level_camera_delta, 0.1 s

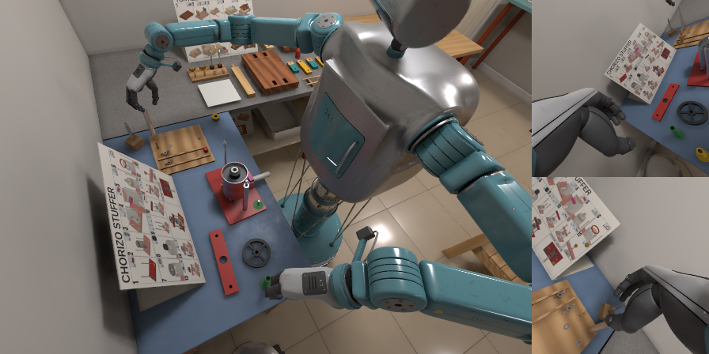R -351 622 688, 0 100 -1, -74 0 -67, 34, tips 15 22 124, 24 71 125, 7 71 125. L 107 539 87, 0 100 0, 100 0 -1, 35, tips 15 -22 124, 21 -72 125, 4 -72 125. Base. Camera 840, 8 83 55, 99 -10 0

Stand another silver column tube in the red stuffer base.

R471503523501503500500t500500500i500500500 L500500500500500500499t500500500m500501500 B500500500
